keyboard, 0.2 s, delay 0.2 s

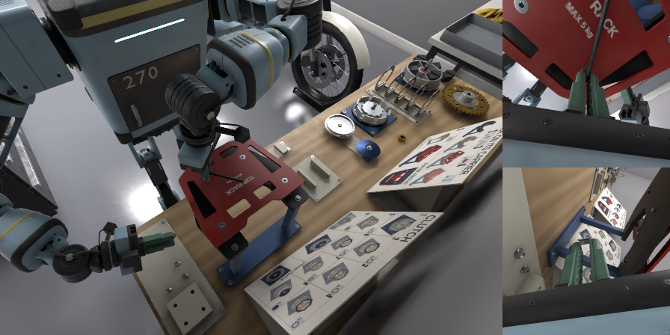R -182 679 234, 90 24 37, 1 -85 53, 11. L -83 514 341, 0 100 -1, -26 -1 -97, 4. Base. Camera 771, 4 82 57, 100 -5 0

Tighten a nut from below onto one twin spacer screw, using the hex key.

R> d9 r15 w14 i22 e11 l1 x11 L> a1 q4 x4
